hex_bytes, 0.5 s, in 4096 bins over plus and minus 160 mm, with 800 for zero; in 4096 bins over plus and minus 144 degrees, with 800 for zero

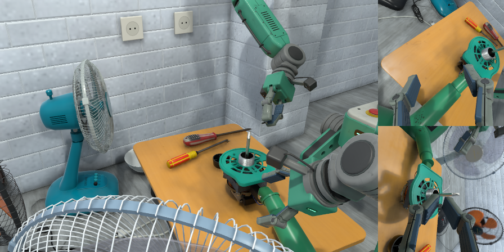R 199 358 715, -37 45 -81, -62 -77 -15, 8. L 140 387 452, -44 70 56, 22 -52 82, 70. Base. Camera 788, 0 46 89, 100 0 0

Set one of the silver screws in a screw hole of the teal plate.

88180F86F79E7EE913FF3800800800800800800661800800800
